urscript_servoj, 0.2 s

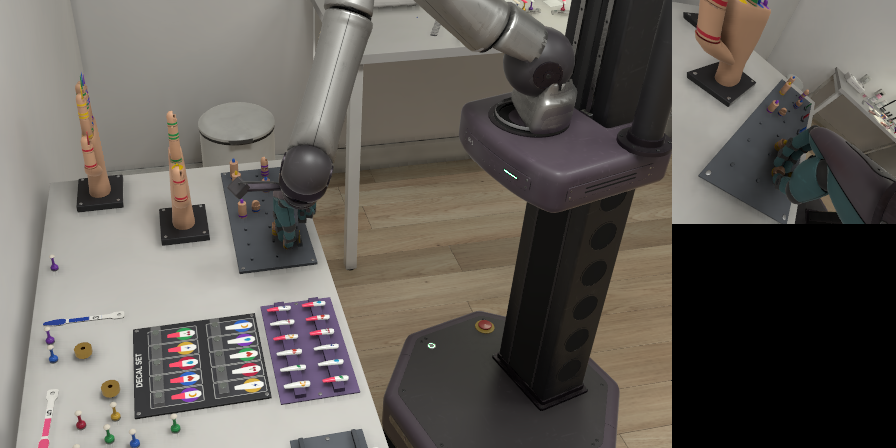R joints 22 56 35 100 -69 72 157, 490 -76 788, 0 1 -100, -25 -97 0, 7, tips 15 36 124, 24 58 125, 6 58 125, -10 40 63, -21 39 57. Torso joints 653. Base. Camera 922 966 1629, -37 -72 -58, -90 44 1
servoj([0.3772, 0.9740, 0.6061, 1.7492, -1.2075, 1.2577, 2.7328])
rq_move(236)
set_thumb([0.015, 0.036, 0.124])
set_index([0.024, 0.058, 0.125])
set_middle([0.006, 0.058, 0.125])
set_ring([-0.010, 0.040, 0.063])
set_little([-0.021, 0.039, 0.057])
set_torso([0.653])
set_base([0.000, 0.000, 0.0000])

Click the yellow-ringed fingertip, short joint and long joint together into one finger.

rq_move(255)
set_thumb([0.016, 0.044, 0.121])
set_index([0.023, 0.054, 0.124])
set_middle([0.006, 0.054, 0.124])
set_ring([-0.010, 0.040, 0.061])
set_little([-0.020, 0.040, 0.055])
